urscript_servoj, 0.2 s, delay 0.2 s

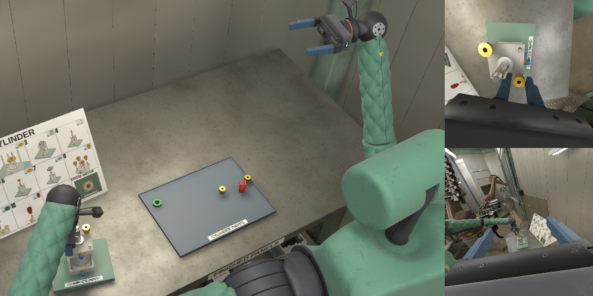R joints 42 18 1 111 -79 86 -24, 731 -159 681, 7 99 -7, 100 -8 -6, 110. L joints 13 64 -25 110 63 -89 103, 620 516 158, 0 -1 -100, -97 26 0, 29. Torso joints 832. Base. Camera -383 644 1656, 60 -33 -73, -37 -92 12
servoj([0.7379, 0.3106, 0.0119, 1.9380, -1.3731, 1.4998, -0.4201]) # right
rq_move(0) # right
servoj([0.2185, 1.1249, -0.4301, 1.9198, 1.0982, -1.5457, 1.8059]) # left
rq_move(188) # left
set_torso([0.832])
set_base([0.000, 0.000, 0.0000])

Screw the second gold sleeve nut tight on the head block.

servoj([0.7366, 0.3104, 0.0118, 1.9381, -1.3735, 1.4997, -0.4211]) # right
servoj([0.1496, 1.0399, -0.3010, 1.9210, 1.0322, -1.6327, 2.6841]) # left
set_base([0.000, 0.000, -0.0001])
